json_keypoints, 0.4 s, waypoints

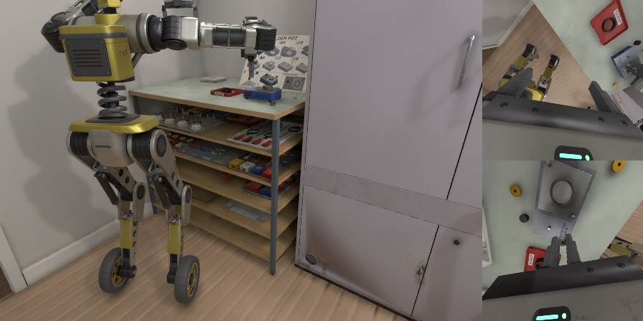R 401 -425 961, 1 0 -100, -100 -8 -1, 14. L 320 -142 1166, 0 0 -100, 20 -98 0, 110. Base. Camera -974 -631 1156, 90 17 -41, 18 -98 -3
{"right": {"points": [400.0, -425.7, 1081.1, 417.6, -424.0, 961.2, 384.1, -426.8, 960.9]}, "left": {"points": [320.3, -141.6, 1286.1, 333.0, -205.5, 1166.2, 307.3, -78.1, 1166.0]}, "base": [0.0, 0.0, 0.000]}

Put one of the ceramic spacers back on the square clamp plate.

{"right": {"points": [377.3, -467.0, 1068.6, 386.6, -463.3, 948.6, 367.7, -469.8, 948.6]}, "left": {"points": [320.6, -141.4, 1286.0, 333.3, -205.3, 1166.1, 307.6, -77.9, 1166.0]}, "base": [0.1, 0.1, 0.000]}
